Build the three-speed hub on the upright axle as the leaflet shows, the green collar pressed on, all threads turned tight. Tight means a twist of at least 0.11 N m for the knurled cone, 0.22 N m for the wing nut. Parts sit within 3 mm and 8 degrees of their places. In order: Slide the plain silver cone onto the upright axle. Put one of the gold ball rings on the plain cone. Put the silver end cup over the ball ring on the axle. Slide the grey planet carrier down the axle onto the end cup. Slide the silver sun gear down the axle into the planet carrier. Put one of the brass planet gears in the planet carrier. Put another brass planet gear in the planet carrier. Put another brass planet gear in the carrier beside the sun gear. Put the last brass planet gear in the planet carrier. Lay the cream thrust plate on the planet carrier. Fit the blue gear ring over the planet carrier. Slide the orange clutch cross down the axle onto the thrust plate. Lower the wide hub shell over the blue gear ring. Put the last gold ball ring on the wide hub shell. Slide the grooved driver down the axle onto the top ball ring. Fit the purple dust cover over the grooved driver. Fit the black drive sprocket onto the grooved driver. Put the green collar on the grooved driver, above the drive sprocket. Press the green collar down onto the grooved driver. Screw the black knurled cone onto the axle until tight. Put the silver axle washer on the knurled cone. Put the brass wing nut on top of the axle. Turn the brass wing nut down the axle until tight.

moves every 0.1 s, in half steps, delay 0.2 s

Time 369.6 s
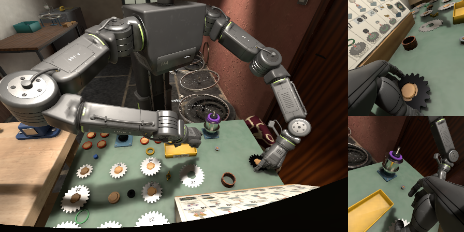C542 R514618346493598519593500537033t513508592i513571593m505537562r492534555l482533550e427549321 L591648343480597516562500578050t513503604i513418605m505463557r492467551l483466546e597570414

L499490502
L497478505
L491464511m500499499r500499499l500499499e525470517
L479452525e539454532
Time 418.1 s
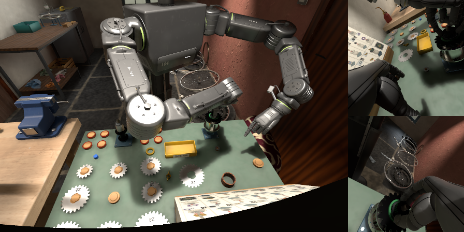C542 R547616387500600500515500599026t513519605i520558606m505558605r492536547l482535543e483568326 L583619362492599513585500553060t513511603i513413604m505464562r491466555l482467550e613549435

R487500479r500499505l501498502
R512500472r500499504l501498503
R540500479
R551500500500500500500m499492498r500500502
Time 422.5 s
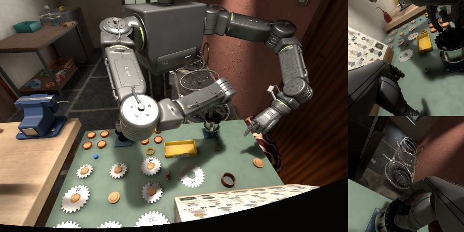C542 R543617386500600500514500599026t514521604i520558605m505560605r492534555l482533550e480566324 L582618362492599513585499553060t513511603i513413604m505464562r491466555l482467550e613549435

R545500526m499491498
R511500541i498493499m500496499
R469500542m500499500
R441498521
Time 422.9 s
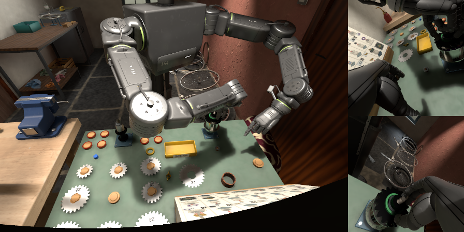C542 R551617386499600500514500599026t513520604i520559605m505558605r492534555l482533550e487567327 L583619362492599513585500553060t513511603i513413604m505464562r491466555l482467550e613549435

R432500498
R450500478t509507500m500501500
R486500464t508510499i500501500
R527498462t502503500
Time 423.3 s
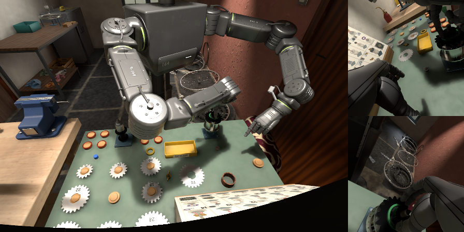C542 R545617389500600500514500599033t507513605i520558605m505558605r492534555l482533550e482567325 L583619362492599513585500553060t513511603i513413604m505464562r491466555l482467550e613549435

R554500474
R559500497t499499500m499495499e549494519
R545500526t499499500i499497500m499490499
R510500543i499492499m500496499
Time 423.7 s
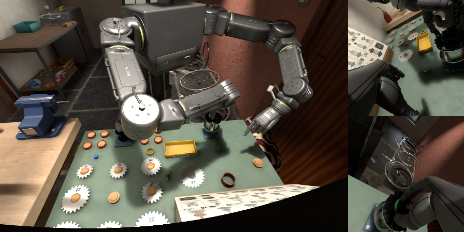C542 R547617384500600501514499599031t513521604i521564606m506564606r492534555l482533550e484567326 L582618362492599513585500553060t513511603i513413604m505464562r491466555l482467550e613549435

R469498542i500496500m500499500
R441498521i500499500m500501500
R433498496
R450498478t509508500i500501500
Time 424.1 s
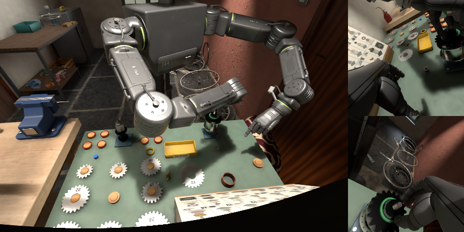C542 R550617389500600500515500599027t510518604i520558605m505557605r492534555l482533550e487567327 L583619362492599513585500553060t513511603i513413604m505464562r491466555l482467550e613549435

R486498464t508510499
R527500462t502503500
R554502474
R559502497t498499500e549494519
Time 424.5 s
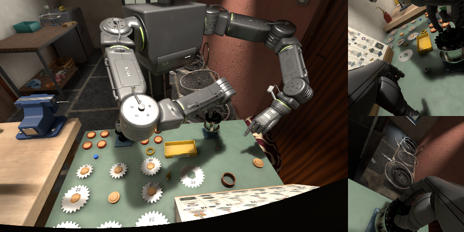C542 R543617386500600500514500599026t514521604i520559605m505560606r492534555l482533550e480567324 L582618362492599513585499553060t513511603i513413604m505464562r491466555l482467550e613549435

R545500526m499491498
R517500538i498493499
R489498531m500499500
R472498516i500499500
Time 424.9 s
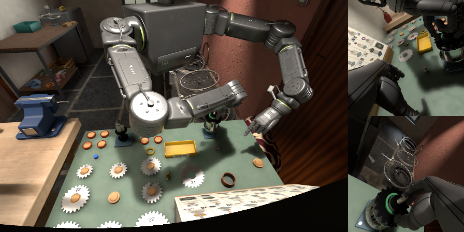C542 R551617385500600500514500599027t513520604i520561606m505559605r492534555l482533550e486566327 L583619362492599513585500553060t513511603i513413604m505464562r491466555l482467550e613549435

R466498506m500501500
R471498502t504501500m500501500
R478498501t507503500
Rt509506500
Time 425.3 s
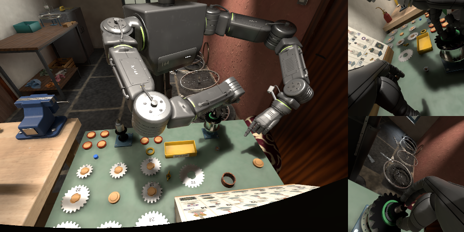C542 R548617389500600500514500599030t506516604i520558605m505558605r492534555l482533550e485566326 L583619362492599513585500553060t513511603i513413604m505464562r491466555l482467550e613549435

Rt509508500 L496498502
Rt508510500
Rt506512499
Rt504513499
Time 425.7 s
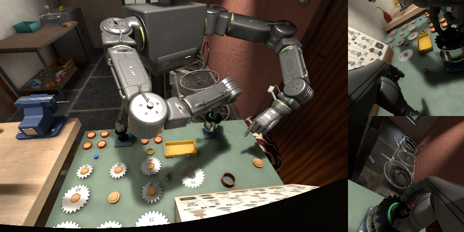C542 R547617389500600500514500599032t513514605i520558605m505559605r492534555l482533550e484566326 L583619362492599513585500553060t513511603i513413604m505464562r491466555l482467550e613549435

Rt502513498
Rt500513498
Rt499514497
R498500503t498514497
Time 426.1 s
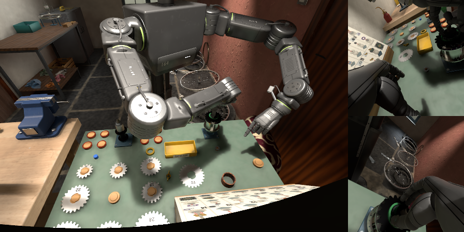C542 R546617389500600500515500599030t517516605i520558605m505559605r492534555l482533550e484566326 L582619362492599513585500553060t513511603i513413604m505464562r491466555l482467550e613549435

R487500499t497514497
R477500491t497514497
R483498478t497514497
R499498469
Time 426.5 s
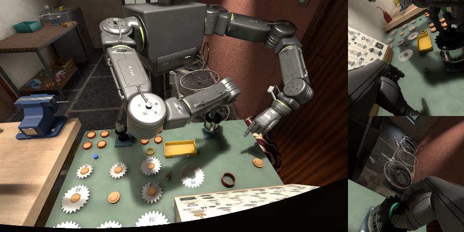C542 R546617388500600500515500599028t516518605i520558605m505559605r492534555l482533550e483566326 L582619362492599513585500553060t513511603i513413604m505464562r491466555l482467550e613549435

R528498472t498505499
R550500485t498500500m500496499
R549500512t498497501m499491499
R530500536t498496501m499491499
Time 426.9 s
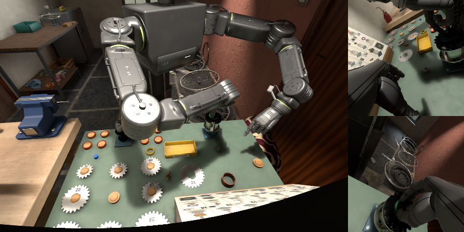C542 R546617385500600500514500599021t513530603i521562606m506566606r492534555l482533550e483566325 L582618362492599513585500553060t513511603i513413604m505464562r491466555l482467550e613549435

R489500542t500493501i498493499m500498500e513498505
R455500534t501493501i499498500m500501500
R437498510t502495501
R436498486t509499501i500501500
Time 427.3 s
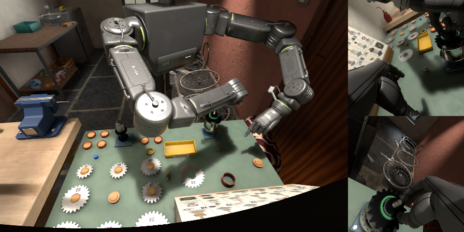C542 R551617388500600500515500599020t511525604i520558605m505557605r492534555l482533550e487567327 L583619362492599513585500553060t513511603i513413604m505464562r491466555l482467550e613549435

R464498470t515506501
R502498460t508507500
R541500468t501503500
R562500485t498501500
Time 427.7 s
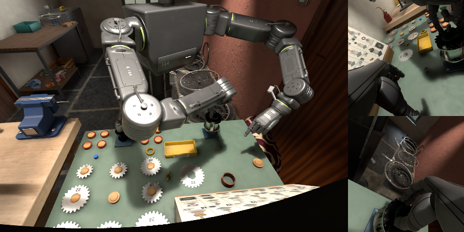C542 R542617387500600500514500599027t514519605i519558605m505558605r492534555l482533550e480566324 L582618362492599513585499553060t513511603i513413604m505464562r491466555l482467550e613549435

R555502513m499492498
R530502536i499494499m500492498
R488500541i499494499m500498500
R453498533i500499500m500500501e483496490
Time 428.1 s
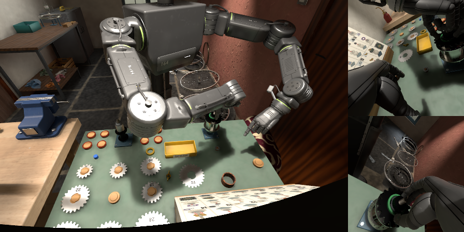C542 R551617385500600500514500599027t513520605i520561606m505559605r492534555l482533550e487567327 L583619362492599513585500553060t513511603i513413604m505464562r491466555l482467550e613549435

R437496510
R438498487m500501500
R467498469t509510499
R505498459
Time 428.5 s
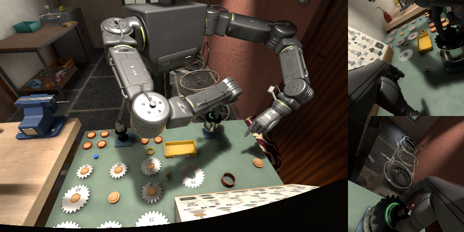C542 R545617389500600500514500599033t507512605i520558605m505558606r492534555l482533550e482566325 L583619362492599513585500553060t513511603i513413604m505464562r491466555l482467550e613549435

R542500467t501502500
R560500484t499499500
R553500512m499491498
R533500535m499492498
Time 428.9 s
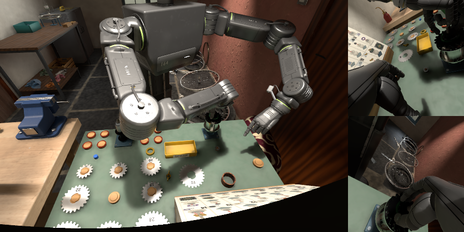C542 R546617384500600501514499599030t514521604i521561606m506566607r492534555l482533550e483566325 L582618362492599513585500553060t513511603i513413604m505464562r491466555l482467550e613549435

R502500536i499493499m500498499
R480498523i500498499m500501500
R469498510
R467498504i500501500
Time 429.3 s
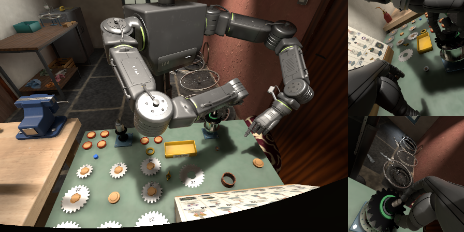C542 R551617388500600500515500599025t512520604i520558605m505557605r492534555l482533550e487567327 L583619362492599513585500553060t513511603i513413604m505464562r491466555l482467550e613549435

R473498503t505503501
Rt509504501e492492493
Rt512506500
Rt514507500
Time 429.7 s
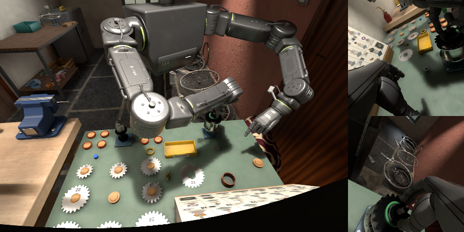C542 R548617389500600500514500599030t504516604i520558605m505559605r492534555l482533550e484566326 L583619362492599513585500553060t513511603i513413604m505464562r491466555l482467550e613549435

R492500502t516508499
Rt517509499
Rt516512498
R495500501t511509498i500504500m500504500
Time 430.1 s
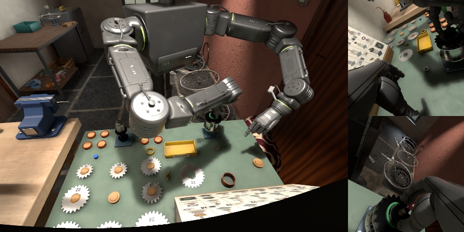C542 R547617389500600500514500599032t506514605i520558605m505559605r492534555l482533550e484565326 L583619362492599513585500553060t513511603i513413604m505464562r491466555l482467550e613549435

R498500492t505508498
R501500487t501506499
Rt499503500
Rt498501500
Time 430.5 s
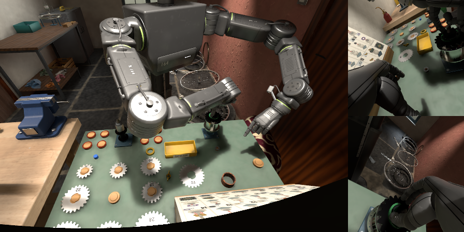C542 R546617388500600500514500599029t523520603i520562605m505562605r492534555l482533550e484566325 L582618362492599513585500553060t513511603i513413604m505464562r491466555l482467550e613549435

Rt496499501
Rt491498501i500498500m500498500
Rt491497501i500496500m500496500
Rm500496500
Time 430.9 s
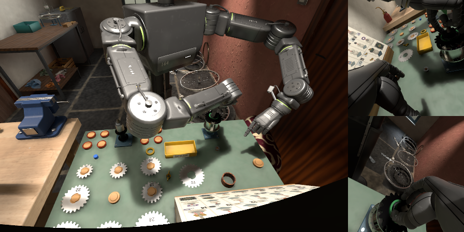C542 R547617387500600500515500599029t521521604i520562605m505563605r492534555l482533550e483565325 L583619362492599513585500553060t513511603i513413604m505464562r491466555l482467550e613549435

Rt497499500i500496500m500496500
Ri500496500m500496500
Ri500496500m500496500
Rt499500500i500496500m500496500
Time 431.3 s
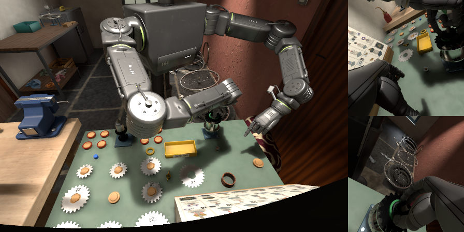C542 R547617387500600500515500599027t514518605i520558605m505558605r492534555l482533550e483565325 L583619362492599513585500553060t513511603i513413604m505464562r491466555l482467550e613549435

Ri500496500m500498500
R498500499t500507499i500498499m500497499
Rt501522494i499492497m500491496r500500498l500500499
Rt503533487i498486494m499485493l500500498
Ri497485495r500500498
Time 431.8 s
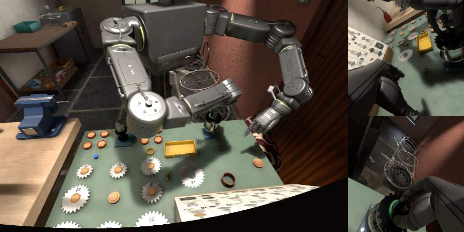C542 R547617387500600500515500599022t514520604i520554605m505555605r492534555l482533549e483566325 L583619362492599513585500553060t513511603i513413604m505464562r491466555l482467550e613549435

R497498501500504500500t501523492i498488496m499488495r500500498l501500498
R499498502500522500500t501526490i498487496m500486494r500500498l501500498
R499498502500542500500t502529488i498485495m500485493r500500498
R500498500500556500500t502526490i498487496m500486494r500500498l500500498
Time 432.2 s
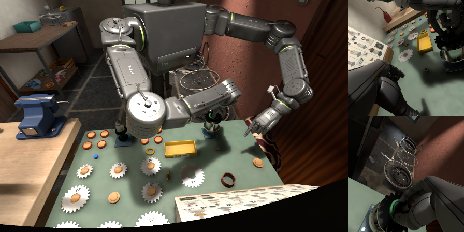C542 R547617387500600500518500598020t513522604i520554605m504555605r492534552l483533547e483566325 L583619362492599513585500553060t513511603i513413604m505464562r491466555l482467550e613549435

R500498500500562500500t504530488i497486495m500485493r500500498l500500498
R500498500501564498500t505525491i497489496m500487494r500500498
R500498500501560498500t507526489i497488495m500486493r500500498l500501498
R500498500501542498500t508530487i497486494m499484492r500501498
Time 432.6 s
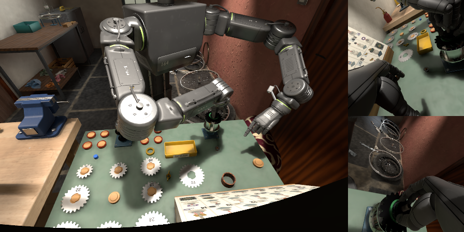C542 R547617387499600500547500588019t510522604i521553605m505555605r492534550l482533545e479566324 L582618362492599513585500553060t513511603i513413604m505464562r491466555l482467550e613549435

Rt509532485i497484493m499482491
Ri497485494l500501499
Rt511532485r499501499
hold
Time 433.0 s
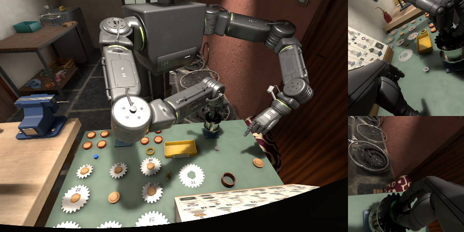C542 R547617387500600501565499576019t509522604i521553604m506555605r492535548l482534543e475567323 L582618362492599513585500553060t513511603i513413604m505464562r491466555l482467550e613549435

hold
hold
Rt512533485
hold
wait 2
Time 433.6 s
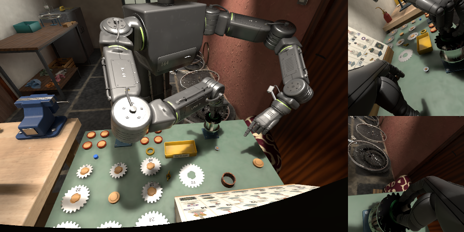C542 R547617387500600501566499575019t509522604i521553604m506555605r491536547l482535543e474567323 L582619362492599513585500553060t513511603i513413604m505464562r491466555l482467550e613549435

hold
Rt512533484i496484493
R499498502500502500500
hold
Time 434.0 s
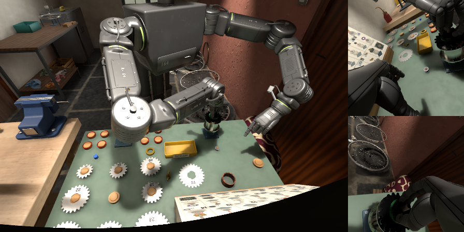C542 R547617387500600500565499576019t510522604i521553605m506555605r491536547l482535543e474567323 L583619362492599513585500553060t513511603i513413604m505464562r491466555l482467550e613549435

Rt506518494i499491497m499491496 Lt500494502i500506501
R497498501t498500500i501499500m500501500 Lt500490500i500511494
Rt498500500i501500500 Lt500489496i500512491
Rt499499500i500501500m500502500 Lt500488490i500508488
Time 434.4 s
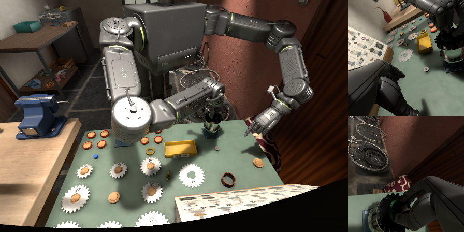C542 R547617387500600501566499575021t512521604i520554605m506555605r491536547l482535543e475567323 L583619362492599513585500553052t513506605i512420606m505464562r491466555l482467550e613549435

Rt500499500i500502500m500502500 Lt500489487i500508490
Rt500498500i500503500m500502500 Lt500490490i501510494
Rt500494500i500507500m500506500r500500502l500500502 Lt501489494i501509497
Rt501496500m499504500r500499503l500499503 Lt500498500i500502499m500500499
